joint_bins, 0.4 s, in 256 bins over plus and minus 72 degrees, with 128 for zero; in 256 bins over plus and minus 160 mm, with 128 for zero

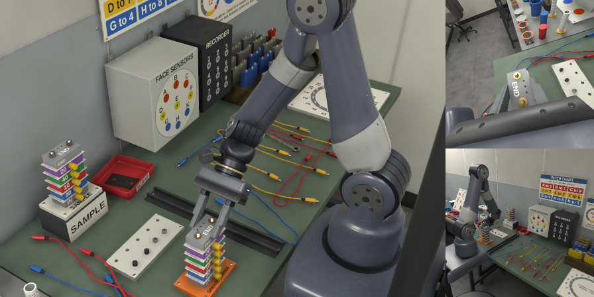R joints -1 29 122 66 51 37, 347 165 154, 1 71 -71, 100 0 1, 43. Torso joints 516. Base. Camera -93 826 943, 42 -69 -59, -85 -52 1

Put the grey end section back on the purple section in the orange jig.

128 129 128 129 128 127 80 128 128 128 128
